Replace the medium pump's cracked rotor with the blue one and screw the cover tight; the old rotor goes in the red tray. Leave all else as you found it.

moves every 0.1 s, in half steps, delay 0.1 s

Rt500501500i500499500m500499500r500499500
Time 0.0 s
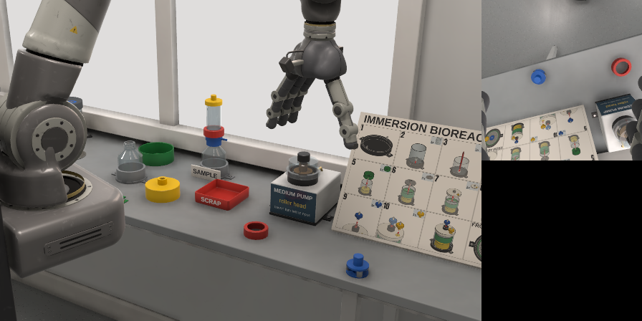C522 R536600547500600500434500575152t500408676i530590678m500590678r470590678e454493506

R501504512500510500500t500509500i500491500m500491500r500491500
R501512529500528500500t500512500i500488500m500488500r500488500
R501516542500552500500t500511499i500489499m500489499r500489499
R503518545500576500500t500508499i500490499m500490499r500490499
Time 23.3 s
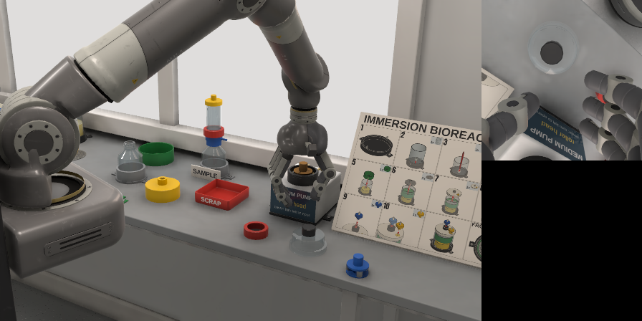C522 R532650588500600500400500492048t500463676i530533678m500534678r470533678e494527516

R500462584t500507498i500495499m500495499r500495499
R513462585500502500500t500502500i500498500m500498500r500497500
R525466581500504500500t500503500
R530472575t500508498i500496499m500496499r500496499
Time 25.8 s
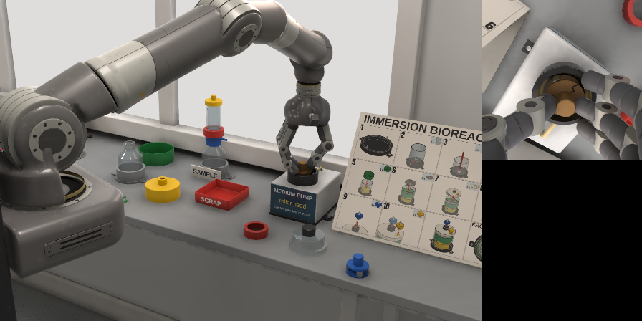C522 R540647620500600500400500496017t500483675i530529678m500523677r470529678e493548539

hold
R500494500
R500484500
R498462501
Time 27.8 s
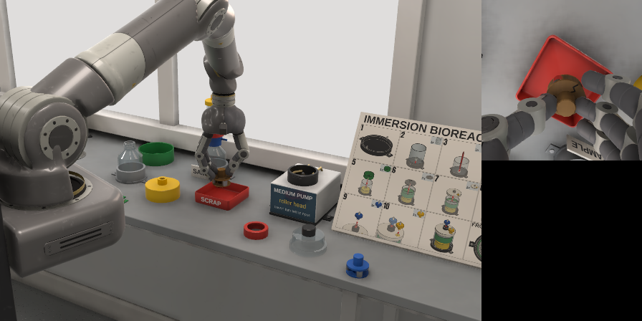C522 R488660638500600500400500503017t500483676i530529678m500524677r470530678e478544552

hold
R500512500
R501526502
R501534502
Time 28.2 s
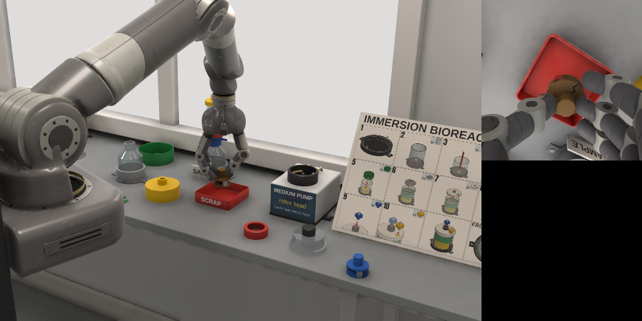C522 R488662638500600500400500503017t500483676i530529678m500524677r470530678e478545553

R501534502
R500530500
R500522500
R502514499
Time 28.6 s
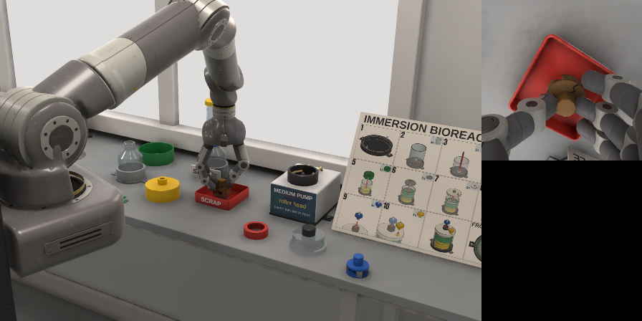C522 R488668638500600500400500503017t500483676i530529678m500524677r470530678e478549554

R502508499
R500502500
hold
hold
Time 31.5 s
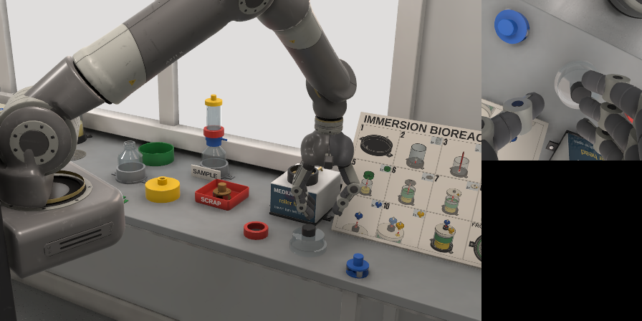C522 R548653565500600500401500515038t500469676i530529678m500530678r470529678e499527501

R570524416
R551538437500502500500
R530546463
R512530486
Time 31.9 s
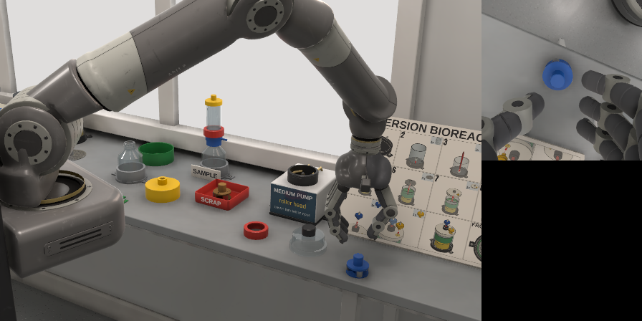C522 R564659546499600500402499518038t500469676i530529678m500530678r470529678e505534491

hold
hold
R498500501499500498500
hold
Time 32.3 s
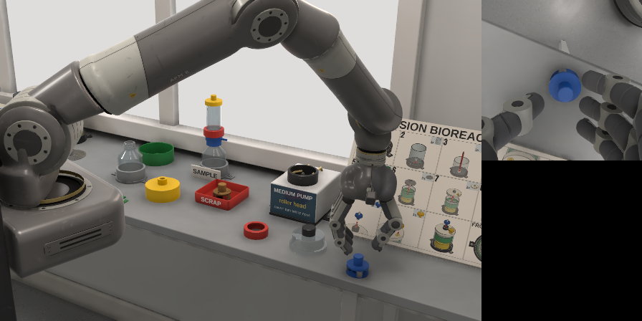C522 R564662545500600500402500518038t500469676i530529678m500530678r470529678e505535491

hold
R498510501
R498522504
R499532506
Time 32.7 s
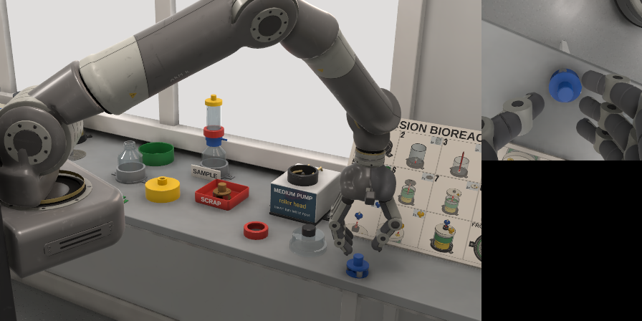C522 R564664545500600500402500518038t500469676i530529678m500530678r470529678e506536492

R500532503
R498528501
R498522501
R501514502
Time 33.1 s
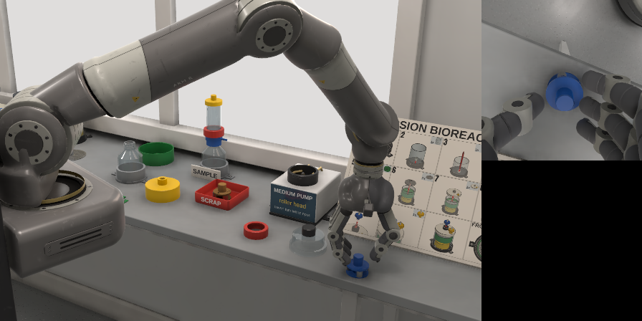C522 R564670546500600500402500518038t500469676i530529678m500530678r470529678e508540494

R503506500
hold
hold
Rt500508501m500495501
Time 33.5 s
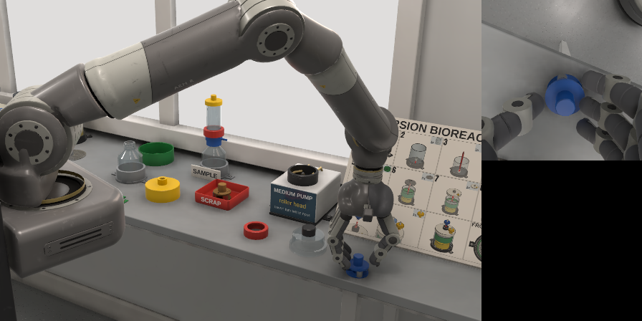C522 R564672546500600500402500518038t500469676i530529678m500530678r470529678e508540494

Rt500512499m500491498
Rt500512498m500491498
Rt500513497m500491497
Rt500512497m500491497
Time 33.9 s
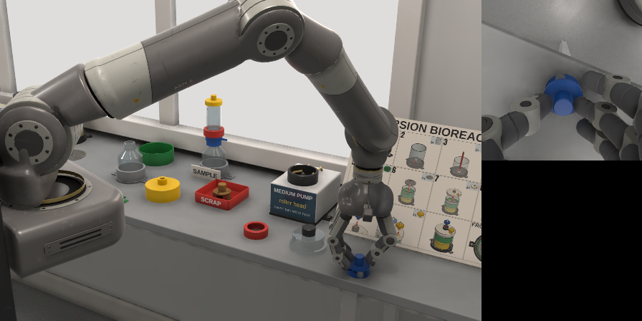C522 R564672546500600500402500518019t500480675i530529678m500522677r470529678e508540494

Rt500511497m500491497
Rt500511497
Rt500511497
Rt500511497
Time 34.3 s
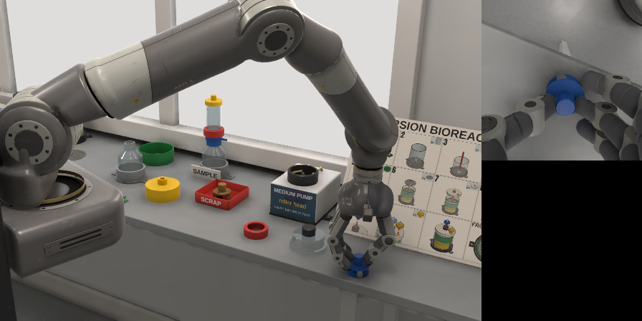C522 R564672546500600500402500518017t500483675i530529678m500523677r470529678e508540494

hold
Rm500488496
hold
R498496501
R497476502
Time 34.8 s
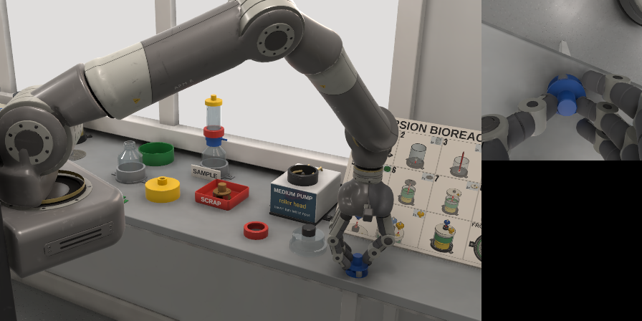C522 R564671546500600500402500518017t500484675i530529678m500524677r470529678e508540494

R496452511500502500500
R487436542500510500500
R473434577500518500500
R465438601500522500500
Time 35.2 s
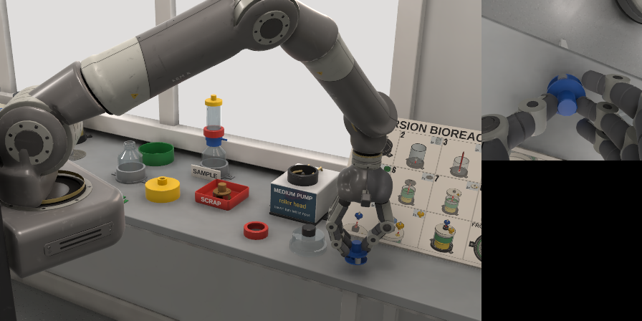C522 R562661552500600500403500523017t500485675i530529678m500524677r470529678e504533498

R464444606500524500500
R466450605500524500500
R466450605500522500500
R464450606500522500500
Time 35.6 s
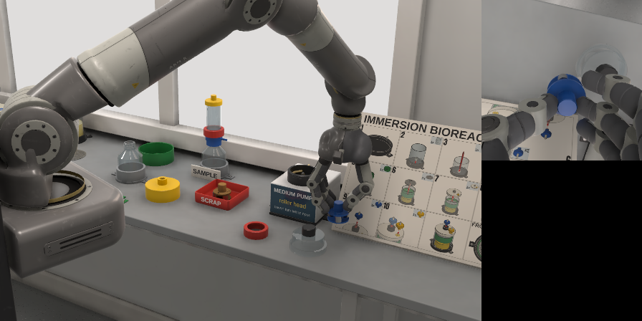C522 R555650573500600500408500539017t500485675i530529678m500525677r470529678e500531508

R464450606500524500500
R464452606501524502500e479514563
R463454605501522502500e479520563
R466464602500520500500e477526567
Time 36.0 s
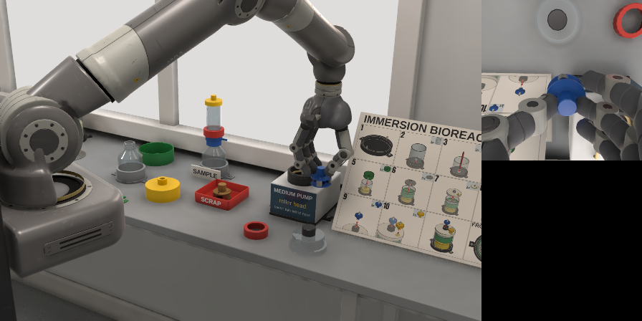C522 R546638599500600500417500556017t500485675i530529678m500525677r470529678e493533526

R469482595500518500500
R476512572500514500500
R485536544500508500500
R493540520502504499500
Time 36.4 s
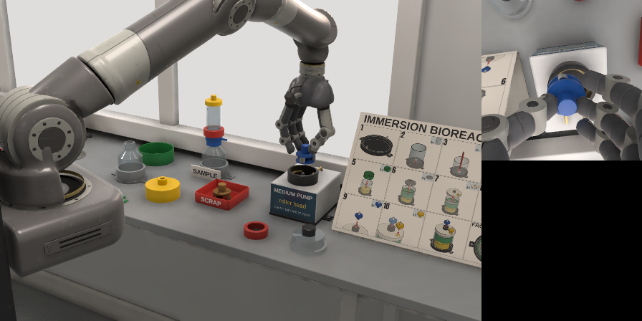C522 R540635617500600499425500566017t500485675i530529678m500525677r470529678e490539537

R498530507
R500516500
hold
hold
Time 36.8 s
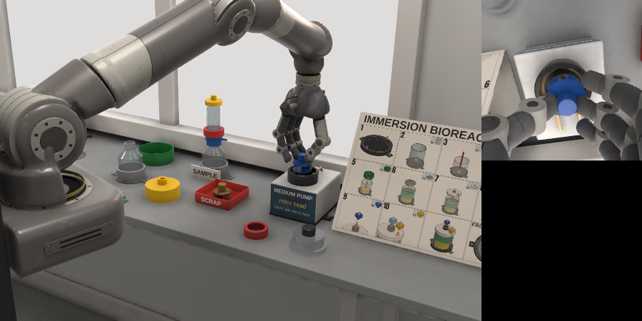C522 R540642620500600500426500567017t500485675i530529678m500525677r470529678e490543539

hold
hold
R502502499
R503506498
R503508498
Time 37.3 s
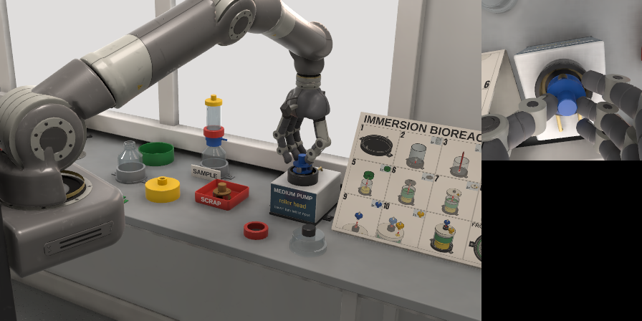C522 R540643619500600500426500567017t500485675i530529678m500525677r470529678e490543539

R502510499
R500510500
R498510501
R500510500
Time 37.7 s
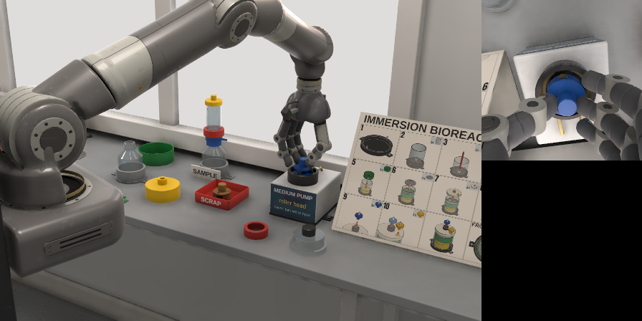C522 R540645619500600500426500567017t500485675i530529678m500525677r470529678e491544539

R500510500
R500510500
R500510500
R500508500
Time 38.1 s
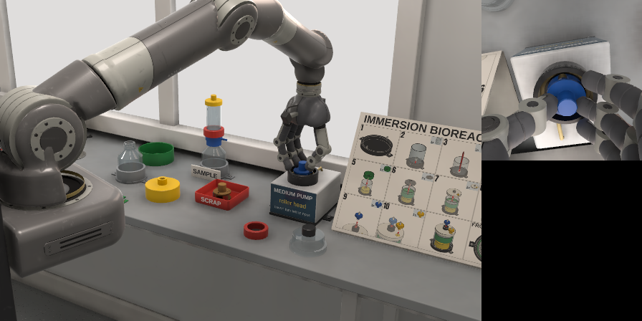C522 R540647619500600500426500567017t500485675i530529678m500525677r470529678e491546540

hold
Rm500490497
hold
Rm500491497
R500504500t500504499m500495499
R500500500t500499500m500499500
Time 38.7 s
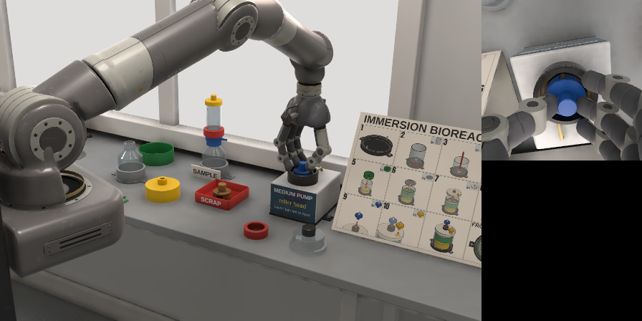C522 R540648619500600500426500567017t500485675i530529678m500525677r470529678e491546540

Rt500498500i500502500m500501500r500502500
Rt500497500i500504500m500503500r500503500
Rt500497500i500505500m500504500r500505500
Rt500486500i500509500m500509500r500510500
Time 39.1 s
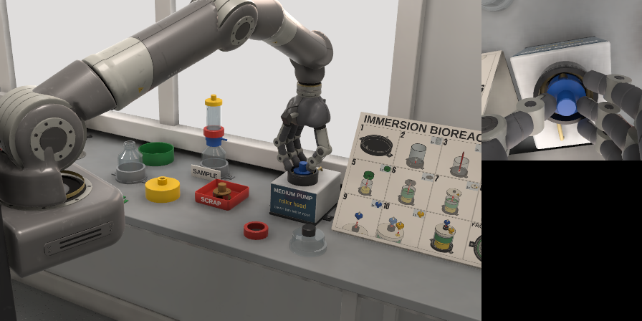C522 R540647619500600500426500567022t500482676i530532678m500527678r470531678e491546540

R499486498t500476500i500516500m500516500r500518500
R499464498t500472500i500521500m500523500r500526499
R501458477500488500500t500471500i500524500m500524501r500524500
R499474441500470500500i500515500m500515500r500513500
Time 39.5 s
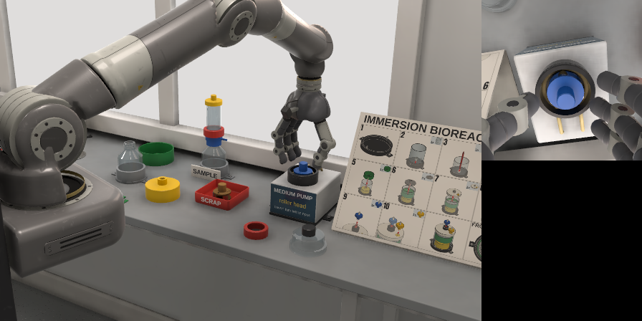C522 R540642618500600500423500564071t500456676i530553678m500549678r470556678e490541538

R500502413500458500500i500505500m500505500r500502500
R499526398500452500500i500497500r500495500
R498542397498448501500i500495500
R498546397498446501500e526482424
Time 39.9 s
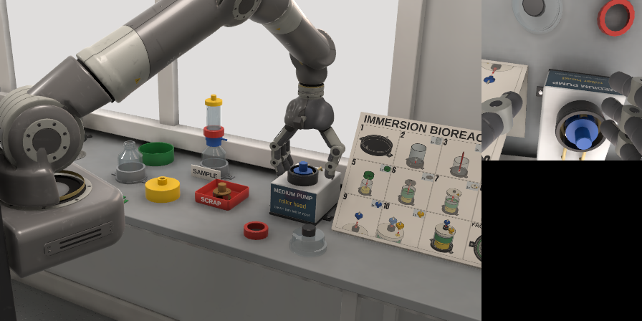C522 R540646596501600500405501533088t500444676i530557678m500555678r470556678e494531522

R498546400501448502500r500498500e525488427
R499550401500450503500e521492435
R500550423498458501500e520502453
R500550453500474500500
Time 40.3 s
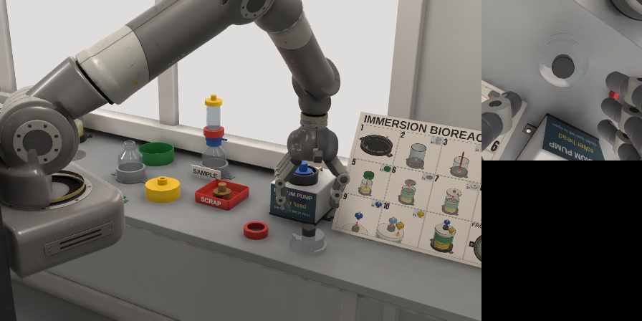C522 R539657576500600500400500495088t500443676i530555678m500555678r470555678e499529508

R498536477500488500500
R498514491
hold
hold
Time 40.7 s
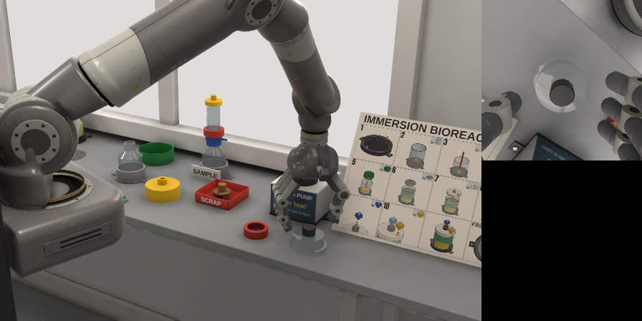C522 R539662573500600500401500490088t500443676i530555678m500555678r470555678e500531506

R500502500
R500514500
R500526500
R500536500
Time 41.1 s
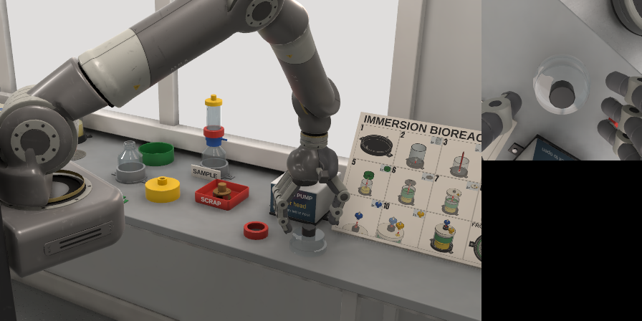C522 R539664573500600500400500490088t500443676i530555678m500555678r470555678e501531506

R500538500
R500534500
R499526498
R500516500
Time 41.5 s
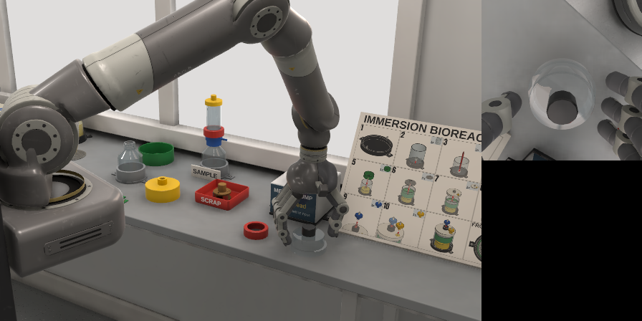C522 R539672573500600500400500490088t500443676i530555678m500555678r470555678e503537509

R500508500
hold
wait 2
Rt500520500i500487500m500487500r500487500
Rt500517501i500491501m500491501r500491501
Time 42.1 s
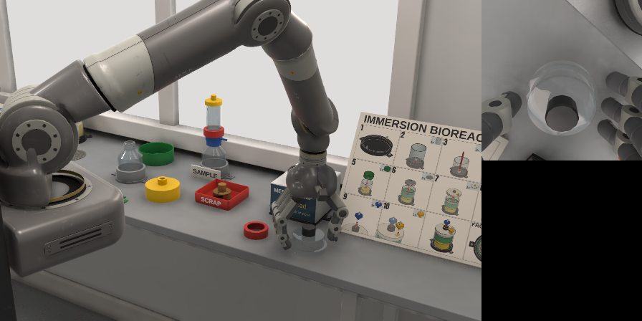C522 R539673573500600500400500490088t500443676i530555678m500555678r470555678e503537509

Rt500520499i500486499m500486499r500486499
Rt500520498i500486498m500486498r500486498
Rt500522496i500486498m500486498r500486498
Ri500488499m500484499r500488499
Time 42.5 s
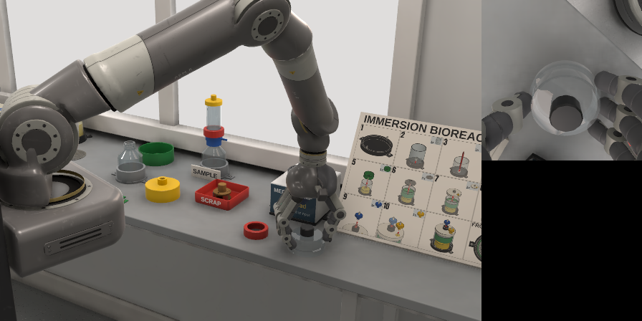C522 R539673573500600500400500490068t500458677i530539678m500549679r470539677e503537509

Ri500486497r500487498
hold
Rm500484498
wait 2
R501472502500498500500
R501442504500494500500
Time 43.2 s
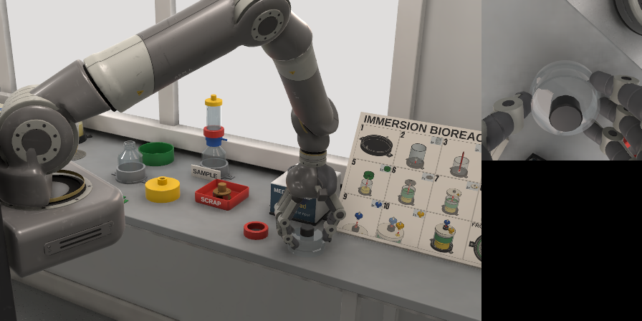C522 R539673573500600500401500490068t500457677i530537678m500548679r470537678e503537509

R501412522500480500500
R500398540498468501500
R501400569498462501500
R499412590500462500500
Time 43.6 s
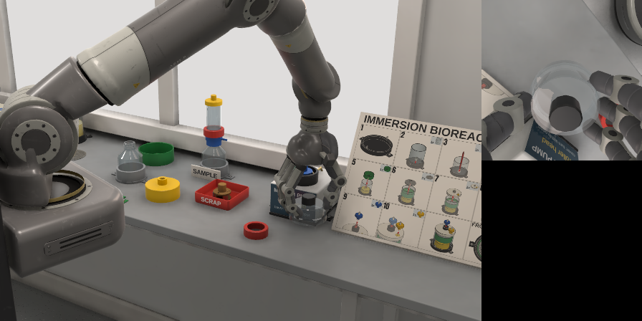C522 R539650582500600500405500469068t500457677i530537677m500548679r470537678e498529509

R500430604500466500500
R501442612500472500500
R502458613500484500500
R501472609
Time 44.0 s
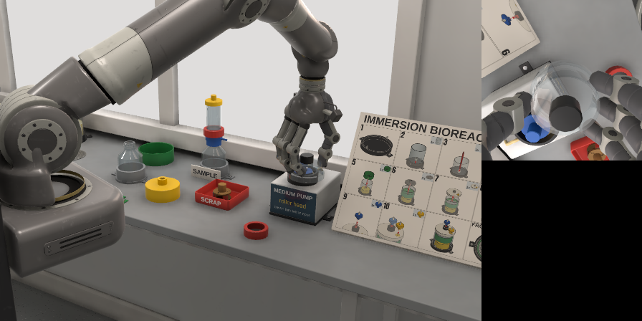C522 R540637606499600500413499450068t500457677i530537677m500548679r470536678e495534524

R500498587
R500520564
R502530536500500497500
R502530513
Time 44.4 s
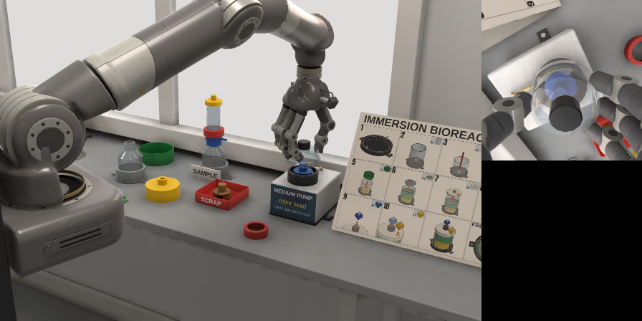C522 R540639621500600499413499450068t500457677i530537677m500548679r470536678e493546537

R501518502
hold
hold
hold
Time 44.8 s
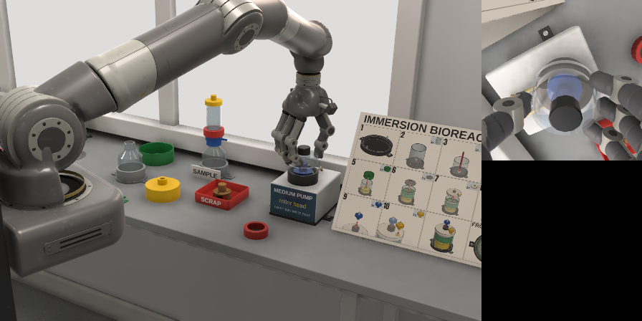C522 R540642621500600500414500450068t500457677i530537677m500548679r470536678e493547538

R502506499
R502510499500498500500
R499512498
R499510498
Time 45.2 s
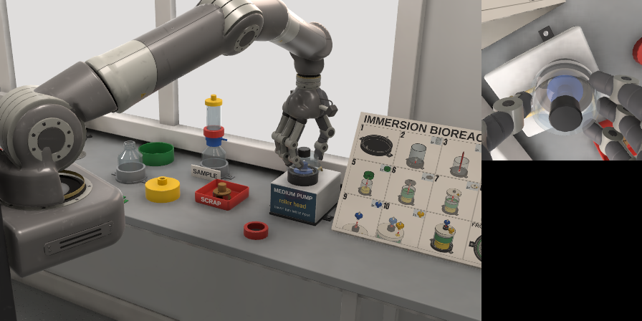C522 R540643621500600500414500449068t500457677i530537677m500548679r470536678e493547538

R500508500
R502506499500504500500
R500504500500522500500
R502504499500546500500
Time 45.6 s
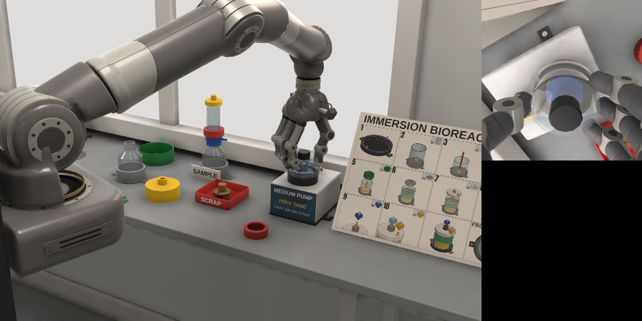C522 R540645621500600500411500455068t500457677i530537677m500548679r470536678e494548538

R500504497500574500500e484488515
R499504496500596500500e464476532
R499504496500606500500e457476537
R499504496500606500500
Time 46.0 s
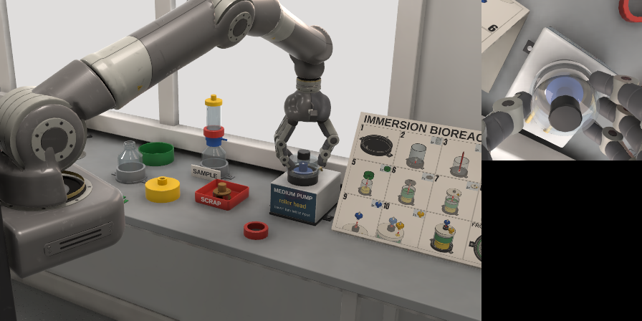C522 R540645620500600500402500520068t500457677i530537677m500548679r470536678e487543542

R499504496498604501500
R498504497498602501500
R496504495500602500500
R495504496500604500500
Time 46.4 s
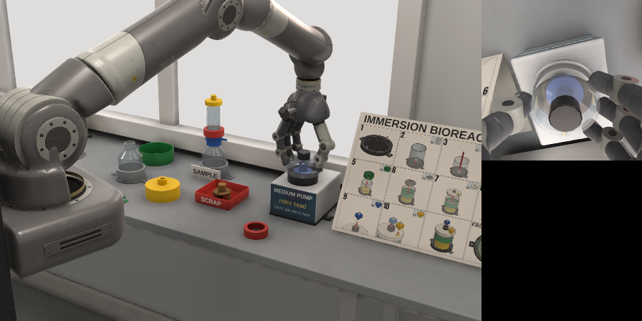C522 R540645619501600500445500584068t500457677i530537677m500548679r470536678e484541545

R496504498500604503500
R494504499501602502500
R494504499500602500500
R494504499500604500500
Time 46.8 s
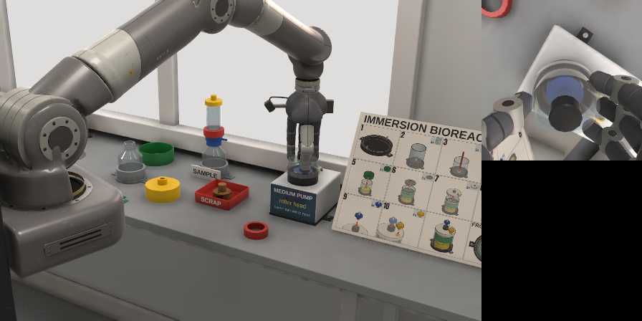C522 R539645619500600500512500599068t500457677i530537677m500548679r470536678e481541547

R494504502501604502500
R494504502501602502500
R494504502500604500500
R495504504500606500500
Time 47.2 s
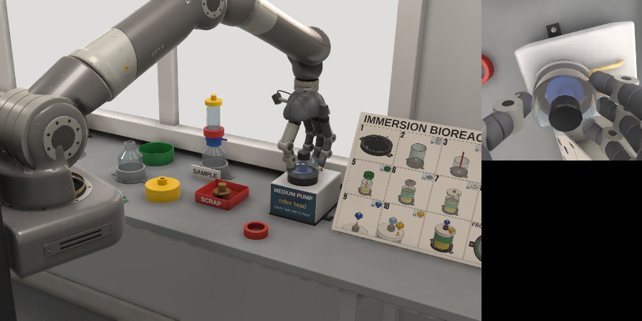C522 R538645619500600500585500553068t500457677i530537677m500548679r470536678e476541552

R496504505500608500500
R496504505500608500500
R498504504502608499500
R499504506502608499500
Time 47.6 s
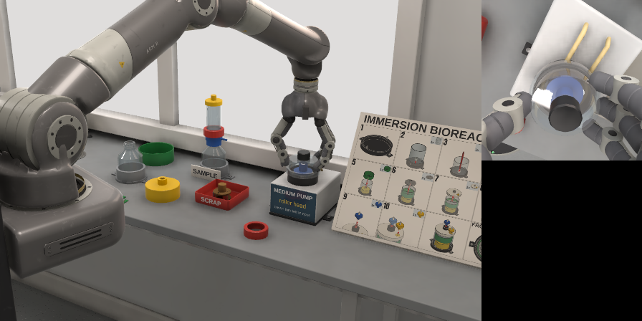C522 R538645620500600499599500484068t500457677i530537677m500548679r470536678e473542555

R499504506500608500500
R501504504500608500500
R501504504500608500500
R502504503500608500500
